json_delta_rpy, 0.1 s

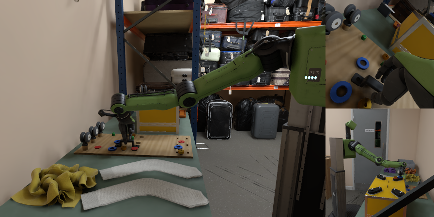R 373 -677 46, -5 5 -100, -74 -67 0, 33, tips 15 23 124, 24 71 125, 6 71 126, -10 40 67. Base. Camera 889 104 391, -68 -70 -20, -72 70 0

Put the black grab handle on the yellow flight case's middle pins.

{"arm": {"grip": 0.32, "thumb": {"thumb_x": 0.0, "thumb_y": 2.6, "thumb_z": 0.0}, "index": {"index_x": 0.0, "index_y": -2.5, "index_z": 0.0}, "middle": {"middle_x": 0.0, "middle_y": -3.1, "middle_z": 0.0}}}
